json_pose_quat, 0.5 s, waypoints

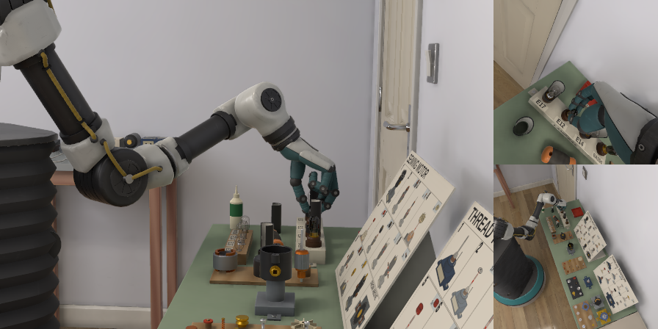R 592 -293 69, 0 0 -100, 83 -56 0, 7, tips 16 36 124, 24 57 125, 6 59 125, -10 42 57, -22 41 51. Base. Camera -419 -1202 357, 67 73 -15, 74 -68 1
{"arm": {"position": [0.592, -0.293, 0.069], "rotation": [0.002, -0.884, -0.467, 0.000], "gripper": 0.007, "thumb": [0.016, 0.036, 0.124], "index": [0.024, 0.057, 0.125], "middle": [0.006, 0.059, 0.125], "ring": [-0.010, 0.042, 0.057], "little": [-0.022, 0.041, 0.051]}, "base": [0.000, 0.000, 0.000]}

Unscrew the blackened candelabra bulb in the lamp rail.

{"arm": {"position": [0.592, -0.295, 0.069], "rotation": [0.002, -0.701, -0.713, -0.001], "gripper": 0.000, "thumb": [0.012, 0.048, 0.119], "index": [0.023, 0.052, 0.122], "middle": [0.006, 0.052, 0.122], "ring": [-0.010, 0.044, 0.056], "little": [-0.021, 0.041, 0.052]}}
